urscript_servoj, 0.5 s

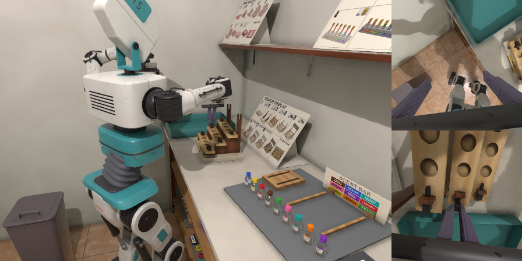R joints 93 4 -101 51 -80 72 -2, 615 4 915, 13 16 -98, -75 66 1, 13. L joints 129 60 -97 116 -61 105 -91, 351 266 1116, 0 0 -100, 50 -86 0, 128. Torso joints 361. Base. Camera -506 -838 1407, 71 61 -36, 65 -76 -1
servoj([1.6247, 0.0627, -1.7619, 0.8881, -1.3960, 1.2490, -0.0345]) # right
rq_move(229) # right
servoj([2.2433, 1.0558, -1.7017, 2.0302, -1.0672, 1.8277, -1.5961]) # left
rq_move(0) # left
set_torso([0.361])
set_base([0.000, 0.000, 0.0000])

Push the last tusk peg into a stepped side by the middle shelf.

servoj([1.6339, 0.1195, -1.7684, 0.9826, -1.4049, 1.2402, 0.0029]) # right
rq_move(255) # right
servoj([2.2432, 1.0548, -1.7017, 2.0294, -1.0672, 1.8281, -1.5960]) # left
set_base([0.000, 0.000, 0.0002])
